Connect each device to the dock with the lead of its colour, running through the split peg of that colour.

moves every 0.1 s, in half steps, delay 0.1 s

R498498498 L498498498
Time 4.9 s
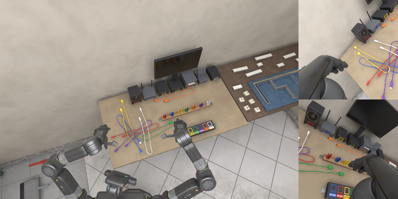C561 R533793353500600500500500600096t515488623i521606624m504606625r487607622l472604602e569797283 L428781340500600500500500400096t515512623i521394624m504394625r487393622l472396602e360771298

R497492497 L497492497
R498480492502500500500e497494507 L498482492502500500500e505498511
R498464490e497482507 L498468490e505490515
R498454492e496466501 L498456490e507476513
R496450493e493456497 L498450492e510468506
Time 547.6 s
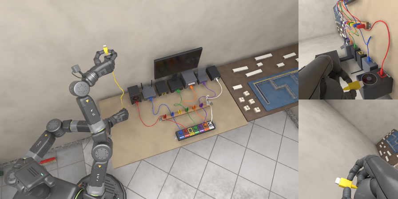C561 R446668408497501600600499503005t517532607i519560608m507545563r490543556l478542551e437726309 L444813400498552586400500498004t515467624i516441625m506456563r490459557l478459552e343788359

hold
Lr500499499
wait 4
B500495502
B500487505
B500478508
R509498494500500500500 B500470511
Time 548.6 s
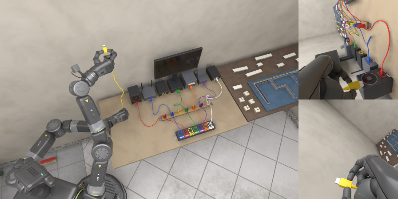C561 R446667409496501600600499504005t517532607i519560608m507545563r490543556l478542551e439726309 L445813400498552586400501497005t515467624i516441625m506455563r490457556l478459551e344788358

B501462513
Rt501506497 B501456516
R503500497 B501450518
B501446520
B501441522
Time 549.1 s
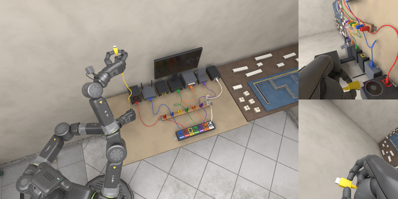C561 R459668407491501600600499509005t517532607i519560608m507545563r490543556l478542551e456726308 L458813398493552585400500492005t515467624i516441625m506455563r490457556l478459551e359788352

B501439523
B502436523
B502435523
B501437523
B501440522
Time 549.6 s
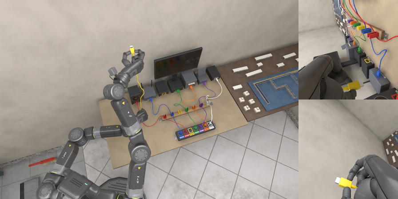C561 R478667407483501599598499517005t518532607i519560608m507545563r490543556l478542551e484726307 L478813398486552585401500484005t515467624i516441625m506455563r490457556l478459551e384788343

B501443521
B501447520
B501451518
B501458515
B501465513
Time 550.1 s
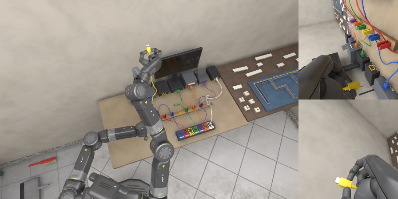C561 R496668408475501597597499525005t518532607i519560608m507545563r490543556l478542551e509726309 L496813399480552583403500476005t515467624i516441625m506455563r490457556l478459551e406788337

B501473510
R491496496 B500481507
B500489504
B500495502
B501494502
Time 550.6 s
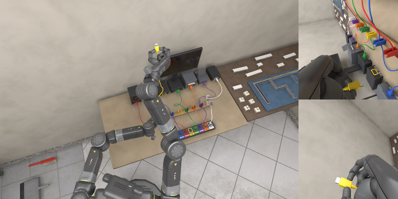C561 R504668409472501596596499528005t518532607i519560608m507545563r490543556l478542551e520726310 L504813400477552582404500473005t515467624i516441625m506455563r490457556l478459551e416788335

B503486505
B506476509
Rt502506497 B508467512
L510502500500500502500 B509460515
B511454517
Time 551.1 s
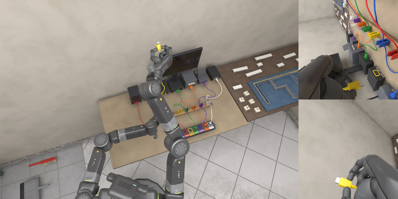C561 R508667411470501595595498530005t518532607i519560608m507545563r490543556l478542551e528726314 L509813403475552582404501471005t515467624i516441625m506455563r490457556l478459551e424788336

B512448519
B513444520
B514441522
B515438523
B516436523
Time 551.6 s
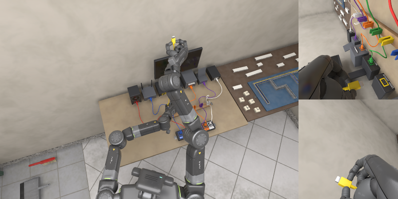C561 R525667420463501593593499537005t519532607i519560608m507545563r490543556l478542551e551726324 L526813412469551580407500464005t515467624i516441625m506455563r490457556l478459551e445788339

L500498498 B515437523
B515440522
B514441522
B513445521
B512450519
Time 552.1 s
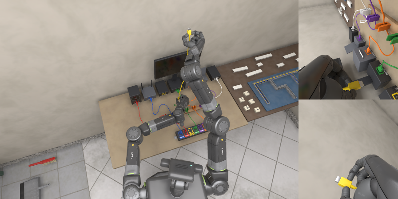C561 R543668433455501589589499545005t520532607i519560608m507545563r490543556l478542551e577726339 L545813424462551577410500456005t515467624i516441625m506455563r490457556l478459551e470788345

B510456516
B509463513
B507471511
B505478508
B503487505
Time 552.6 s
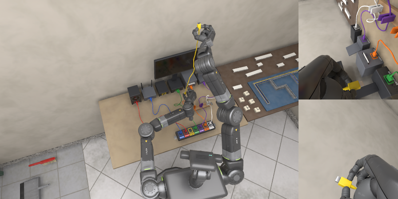C561 R555668442450501587587499550005t520532607i519560608m507545563r490543556l478542551e593726351 L557813434458551575413500451005t515467624i516441625m506455563r490457556l478459551e486788350

hold
hold
B500500500
hold
R506502501 L505500495t502484495i503515495
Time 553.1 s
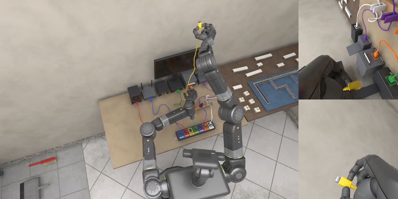C561 R555667443449501586586498551005t520532607i519559608m507545563r490543556l478542551e596726352 L558813435457551574413500450005t515467624i516441625m506455563r490457556l478459551e489788351

R498518500498496500500t499506497i501493496 L507504474500502500500t503479493i504520492
R483536498498492498500 L504510444500506500500t503478492i504521491
R471558498497486497500 L507516410500510498500i503522491
R463576500497484495500 L510522387500512498500
R462584502495482495500 L512524377500512498500i497522490e465522491
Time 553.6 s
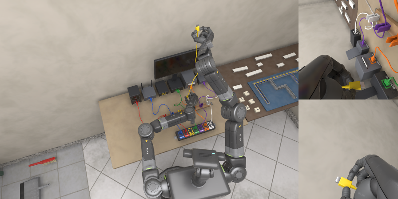C561 R553675444445503583583499555005t519532607i519560608m507545563r490543556l478542551e602731357 L560816425461552576411500454003t514466623i523441626m506455563r490457556l478459551e484791350

R462584502495480495500t500507496i501492495e536548531 L513526374500512498500t509481493i491521490e474520491
R461584500495480497500t500506497i501492496e532546526 L513524372498512498500t513482493e482524492
R461586500495480495500t500505498i501493497e528548525 L514526370498512498500t514479492i503521491e492528492
R464588502495482495500e524552523 L513536382500510498500t507477491i504520492e498534492
R467588501497484497500e523552522 L510550397500510498500t500477491e504540491
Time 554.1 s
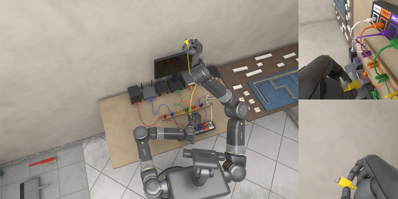C561 R542699445432509572573498569005t519532607i518560608m507545563r490543556l478542551e611744365 L564823392471553580406502465004t520467624i517441625m506455562r490457556l478459551e477797348

R478584501497490497500e522552518 L507566429t499478492i497522490
R486576501498494498500e519546514 L503574458498504500500
R494560499e520532508 L502572481
R497548497e514526507 L500564492t508479492i493524488
R499524496 L500538498
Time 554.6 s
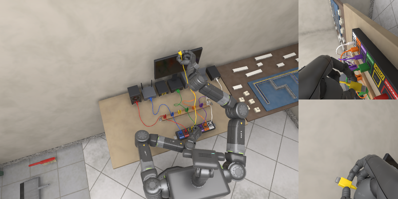C561 R537720446426512566567499575005t519532607i518560608m507545563r490543556l478542551e617757370 L566840376476553581405502470000t513464623i529444625m506455563r490457556l478459551e478809345

Lt513480492
R497500497 Li501521491
R497498497 Lt503477491i503518493
Lt497478491
Lt496478492i502520491
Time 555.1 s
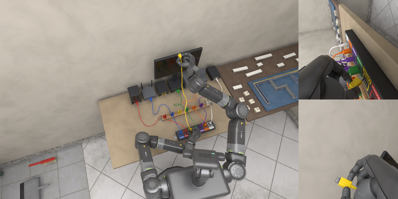C561 R537724445426512566567499575005t519532607i518560608m507545563r490543556l478542551e618759370 L566845376476554581405502470003t526467624i518442625m506455563r490457556l478459551e478812343

Lt495480492i503520491
R498496498 Lt496480493i502522490
Li499525489
Li502523491
Li500523490
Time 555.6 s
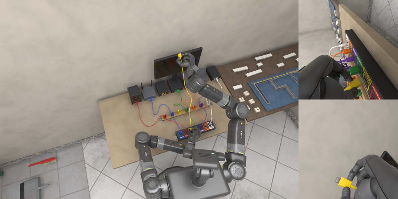C561 R537724446426512566567499575005t519532607i518560608m507545563r490543556l478542551e618759370 L566845376476554581405502470004t520466624i520440626m506455563r490457556l478459551e478811343

L500498498t502479492i503521491
hold
hold
Lt499479492
hold
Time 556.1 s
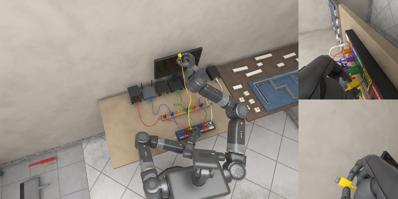C561 R537724446426512566567499575005t519532607i518560608m507545563r490543556l478542551e618759370 L566845376476554581405502470004t521467624i516441625m506455562r490457556l478459551e478811343

hold
hold
hold
Lt498479492
hold
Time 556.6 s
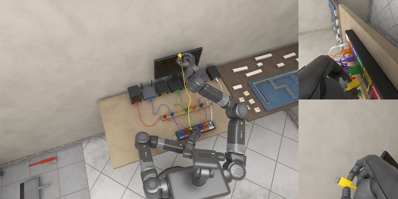C561 R537724446426512566567499575005t519532607i518560608m507545563r490543556l478542551e618759370 L566845376476554581405502470004t520467624i516441625m506455562r490457556l478459551e478811343

hold
hold
hold
hold
hold
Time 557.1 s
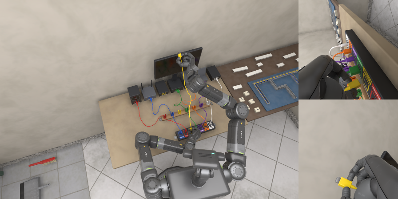C561 R537724446426512566567499575005t519532607i518560608m507545563r490543556l478542551e618759370 L566845376476554581405502470004t518466624i516440625m506455562r490457556l478459551e478811343

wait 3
Lt499479492i504522490
hold
L500498498505502503500
L499500496511508512500
L499502496516512519500
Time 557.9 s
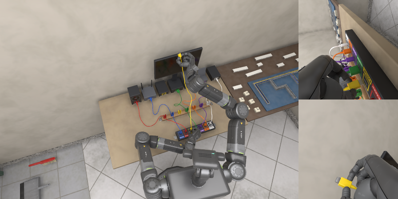C561 R537724446426512566567499575005t519532607i518560608m507545563r490543556l478542551e618759370 L566845376476552582404502471004t516466624i516440625m506455563r490457556l478459551e478811343

L499502496519514520500
L497502497516512517500
L497498497508506510500
hold
L500498498500500500500
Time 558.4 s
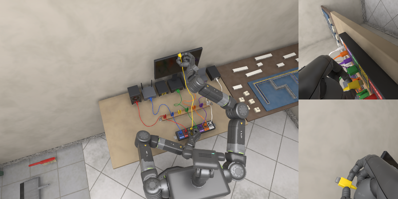C561 R537724446426512566567499575005t519532607i518560608m507545563r490543556l478542551e618759370 L566845376478538590403491479004t515466624i516440625m506455563r490457556l478459551e479809345

hold
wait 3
Rt499505497
hold
hold
hold
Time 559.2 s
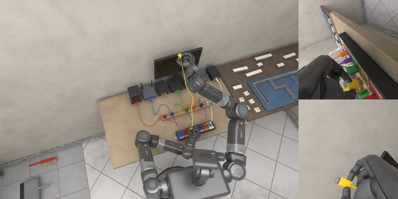C561 R537724446426512566567499575005t518532607i518560608m507545563r490543556l478542551e618759370 L566845376478538590403491479004t515466624i516440625m506455563r490457556l478459551e479809345

hold
hold
L499498496500496492500
L499498496501492485500
L500500498500490484500
